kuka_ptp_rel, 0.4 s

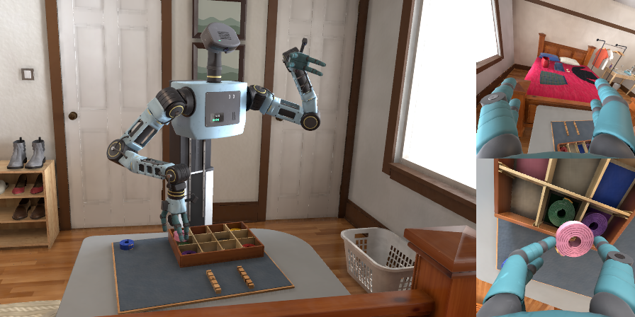R joints -36 32 10 127 31 -95 17, 241 -342 106, -8 -2 -100, 99 -10 -8, 53, tips 19 -6 130, 19 63 131, -19 92 115, -19 -28 131. L joints 58 41 4 140 -108 88 -49, 407 157 711, 80 -59 -13, -56 -80 21, 112, tips 19 66 131, 19 -66 131, -19 -66 131, -19 66 131. Torso joints 761. Base. Camera 1416 -1171 739, -69 68 -24, 69 72 4

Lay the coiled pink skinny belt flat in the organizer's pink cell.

R: PTP_REL {A1 4.65, A2 1.25, A3 -17.61, A4 4.23, A5 -6.81, A6 -6.15, A7 -0.63}
R: GRIP(38.5)
